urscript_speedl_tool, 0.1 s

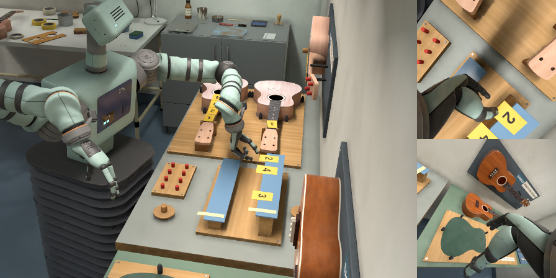R -238 648 930, 0 100 0, 76 0 -65, 81, tips 13 -10 103, 18 89 104, 3 90 105. L 164 848 1410, 80 57 -16, 56 -82 -11, 12, tips 12 -22 104, 13 -57 105, 5 -37 62. Base. Camera 934, 1 49 87, 100 -2 0

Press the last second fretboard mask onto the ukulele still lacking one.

speedl(in_tool([0.000, 0.000, 0.000, 0.00, 0.00, 0.00]), a=5) # right
rq_move(0) # right
set_thumb([0.000, 0.000, 0.000]) # right
set_index([0.000, 0.000, 0.000]) # right
set_middle([0.000, 0.000, 0.000]) # right
speedl(in_tool([0.002, 0.006, 0.013, 0.00, 0.00, 0.00]), a=5) # left
rq_move(221) # left
set_thumb([0.000, -0.026, 0.000]) # left
set_index([0.001, 0.022, 0.000]) # left
set_middle([0.000, 0.000, 0.000]) # left
set_base([0.000, 0.000, 0.00])
